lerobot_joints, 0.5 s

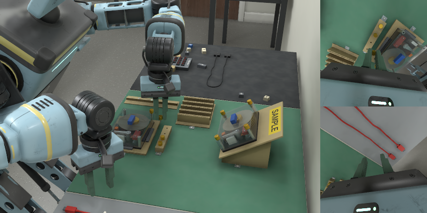R joints 147 72 -111 131 -84 87 98, 390 -318 72, 0 0 -100, -65 -76 0, 39. L joints 129 17 -92 104 -84 88 13, 455 16 76, 1 0 -100, -96 -30 -1, 12. Torso joints 320. Base. Camera 715 -1060 765, -20 83 -51, 97 23 0
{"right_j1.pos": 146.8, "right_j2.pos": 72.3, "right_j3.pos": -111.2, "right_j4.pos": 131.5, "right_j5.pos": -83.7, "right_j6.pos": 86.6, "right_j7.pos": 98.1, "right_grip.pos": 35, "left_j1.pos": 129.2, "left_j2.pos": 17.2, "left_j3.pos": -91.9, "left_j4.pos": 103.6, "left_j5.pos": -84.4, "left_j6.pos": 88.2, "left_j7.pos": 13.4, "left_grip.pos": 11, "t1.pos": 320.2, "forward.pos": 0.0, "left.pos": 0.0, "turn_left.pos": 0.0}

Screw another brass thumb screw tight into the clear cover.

{"right_j1.pos": 146.5, "right_j2.pos": 72.3, "right_j3.pos": -111.4, "right_j4.pos": 131.5, "right_j5.pos": -84.1, "right_j6.pos": 86.3, "right_j7.pos": 98.1, "right_grip.pos": 35, "left_j1.pos": 134.7, "left_j2.pos": 21.5, "left_j3.pos": -92.0, "left_j4.pos": 115.8, "left_j5.pos": -79.1, "left_j6.pos": 87.4, "left_j7.pos": 75.7, "left_grip.pos": 0, "t1.pos": 322.5, "forward.pos": 0.0, "left.pos": 0.0, "turn_left.pos": 0.0}
